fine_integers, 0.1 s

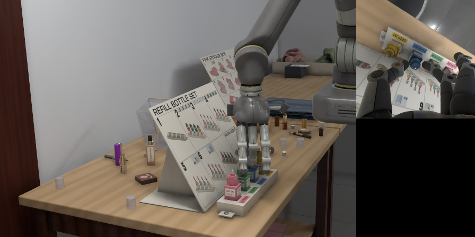R 282 343 98, 0 1 -100, -42 91 1, 33, tips 0 -29 175, 30 101 173, 0 27 178, -30 109 170. Base. Camera -167 1629 543, 45 -86 -24, -89 -46 -3
28216,34286,9846,6679,-30666,-94,3276,0,-2935,17549,3034,10081,17282,0,2671,17815,-3034,10915,16951,0,0,0

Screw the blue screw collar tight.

28222,34304,10380,7478,-30479,-90,3702,0,-3147,17542,3034,11822,16218,0,2912,17810,-3034,12171,15995,-23,0,-5
